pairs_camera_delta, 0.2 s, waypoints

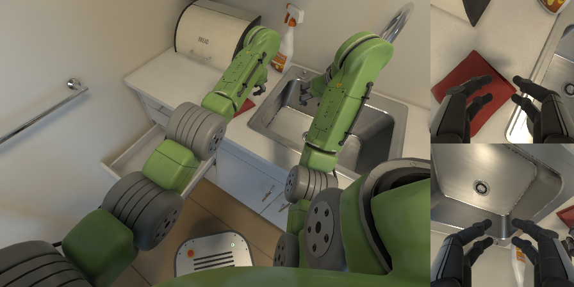R 344 -157 613, 15 9 98, -98 -10 16, 33, tips 18 -25 146, 18 25 147, -18 25 147, -18 -25 147. L 140 -225 716, 6 15 99, 99 14 -8, 34, tips 18 25 146, 18 -25 147, -18 -25 147, -18 25 146. Camera 1470, 0 -54 -84

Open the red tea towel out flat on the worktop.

R: position x=+0 y=+0 z=+0 grip=+1 thumb thumb_x=+0 thumb_y=-1 thumb_z=+0 index index_x=+0 index_y=+0 index_z=+0 middle middle_x=+0 middle_y=+0 middle_z=+0 ring ring_x=+0 ring_y=+0 ring_z=+0 | L: position x=+0 y=+1 z=+2 rotation rx=+0.0 ry=+0.0 rz=+0.0 grip=+1 thumb thumb_x=+0 thumb_y=+0 thumb_z=+0 index index_x=+0 index_y=+0 index_z=+0 middle middle_x=+0 middle_y=+0 middle_z=+0 ring ring_x=+0 ring_y=+0 ring_z=+0
